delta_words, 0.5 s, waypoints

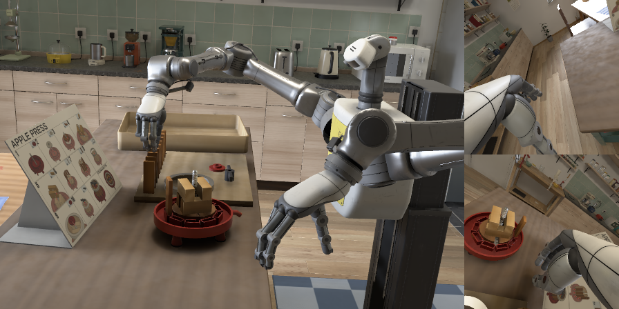R -201 434 1391, 0 100 -1, -23 -1 -97, 17, tips 16 34 134, 25 67 135, 7 67 135, -11 43 71. L 130 414 772, 0 100 0, 92 0 38, 104, tips 9 10 133, 25 -112 135, 6 -113 135, -11 -113 131. Camera 625, 2 31 95, 100 -6 0

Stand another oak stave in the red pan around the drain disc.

R left 21 down 22 away 55 tipaway 1 ccw 15 close 1t500500500m500500500r500500500 L right 0
